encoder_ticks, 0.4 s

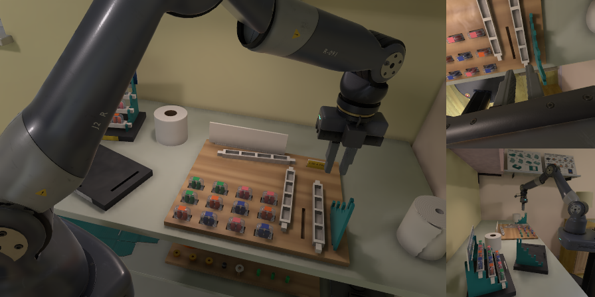R joints 37 45 62 0 73 -60, 499 -333 945, 0 0 -100, 38 -93 0, 19. Torso joints 463. Base. Camera -40 -365 1320, 72 39 -58, 50 -86 5
2473,2564,2748,2052,2880,1370,19,463,0,0,2048

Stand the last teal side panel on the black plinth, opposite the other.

2504,2650,2680,2050,2862,1396,19,463,0,0,2048
